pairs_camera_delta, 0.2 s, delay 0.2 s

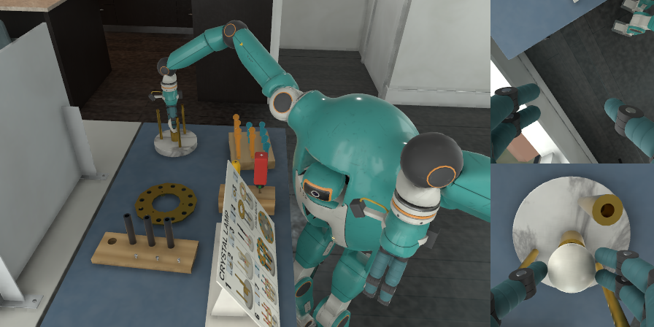R -295 -174 1580, -1 80 61, -22 -59 77, 44, tips 0 -32 145, 12 29 147, -12 29 147. L 231 184 628, -2 80 60, 58 -48 66, 60, tips 0 39 145, 12 -38 146, -12 -38 146. Base. Camera 933, 2 -80 -60

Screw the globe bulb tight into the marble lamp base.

R: position x=+1 y=+0 z=+0 rotation rx=+0.0 ry=-0.1 rz=-0.1 grip=-19 thumb thumb_x=+0 thumb_y=+5 thumb_z=+0 index index_x=+0 index_y=-5 index_z=+0 middle middle_x=+0 middle_y=-5 middle_z=+0 | L: position x=+0 y=+0 z=+0 grip=+1 thumb thumb_x=+0 thumb_y=+0 thumb_z=+0 index index_x=+0 index_y=+0 index_z=+0 middle middle_x=+0 middle_y=+0 middle_z=+0 | base forward=+0 left=+0 turn_left=+0.0
